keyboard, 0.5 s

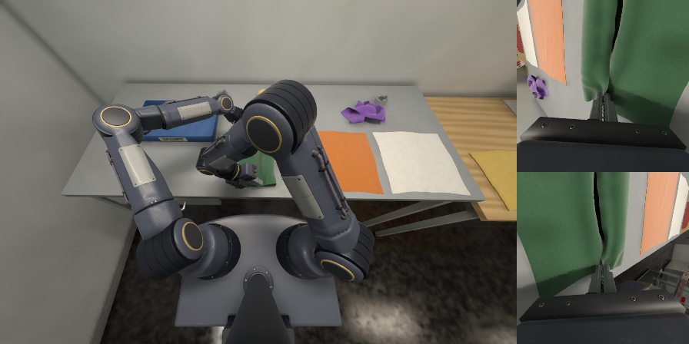R 3 614 263, 67 74 0, 74 -67 0, 2. L 16 613 500, 67 74 0, -74 67 0, 2. Base. Head 0 63. Camera 1489, 0 89 45, 100 0 0

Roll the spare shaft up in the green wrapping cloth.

R> d7 f1 z3 L> d10 f1 z2
